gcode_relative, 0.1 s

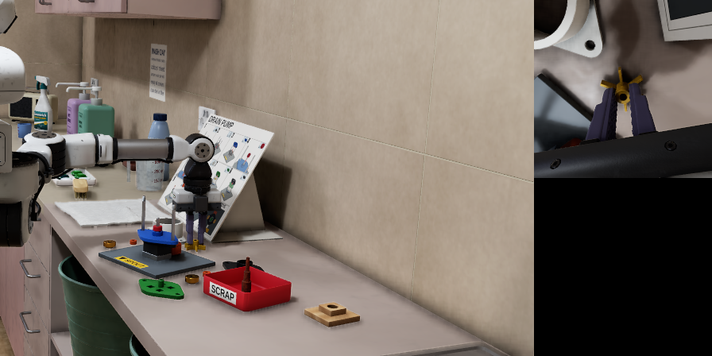R 766 284 939, 1 0 -100, 98 -18 1, 16. Base. Camera -60 -1390 1434, 51 84 -18, 86 -51 6

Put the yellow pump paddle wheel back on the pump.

G91 G1 X0.0 Y0.0 Z10.5 A0.0 B0.0 C0.0 S0.4
